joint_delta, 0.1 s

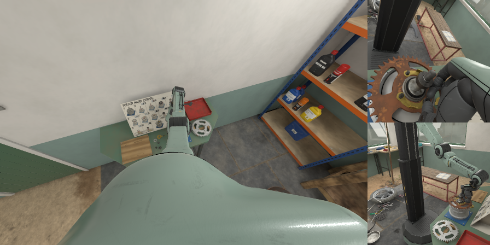R joints 12 45 35 16 -108 -149, 619 -78 144, 6 -5 -100, -75 66 -8, 1, tips 23 41 129, 25 68 131, 8 53 77, -13 50 68. Torso joints 826. Base. Head -14 58. Camera 98 -18 992, 52 -13 -85, -24 -97 0

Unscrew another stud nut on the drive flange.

R504490525514493530499t500499500i500501500m500500501r500500501 B500500500
